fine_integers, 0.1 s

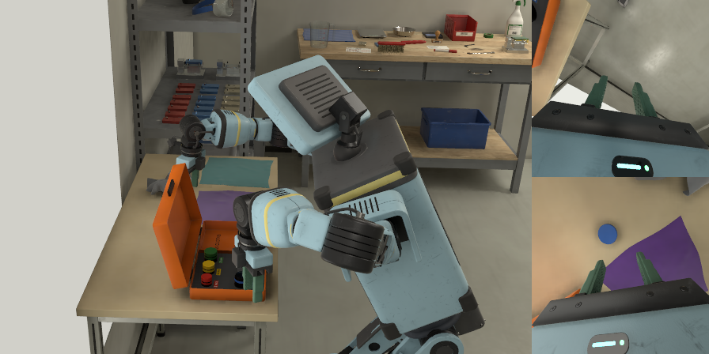R 578 -416 82, 6 -3 -100, -38 -93 1, 55. L 340 294 166, -1 1 -100, -43 90 1, 45. Base. Camera 295 1613 1052, 2 -91 -41, -100 -3 3
57771,-41617,8235,30616,-5967,1081,5507,34044,29420,16631,6898,-30600,-110,4481,0,0,0

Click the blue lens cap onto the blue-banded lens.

61053,-41917,6233,30419,-6480,1322,5507,34054,29430,16616,6898,-30594,-99,4481,1,6,-1
